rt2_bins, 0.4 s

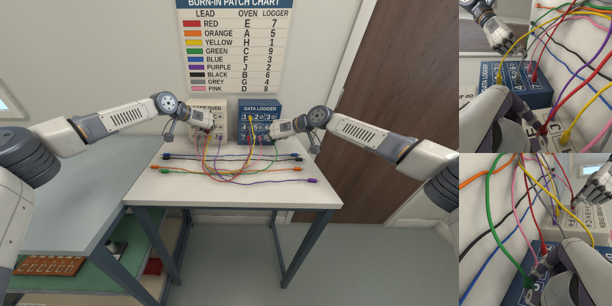R 740 -192 63, 70 2 -71, -3 100 0, 0, tips 15 37 124, 17 58 126, 7 45 63, -10 43 56, -22 42 51. L 739 95 106, 70 -5 -71, 6 100 0, 0, tips 16 -36 124, 16 -57 125, 7 -45 63, -10 -43 56, -22 -42 51. Base. Head 0 34. Camera 139 0 399, 83 0 -56, 0 -100 0

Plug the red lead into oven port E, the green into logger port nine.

0 130 128 124 128 128 128 255 128 121 131 126 135 131 128 128 127 128 128 128 128 128 127 132 128 127 128 127 127 255 128 128 128 128 128 128 128 128 128 128 128 128 128 128 128 128 128 128 128 128
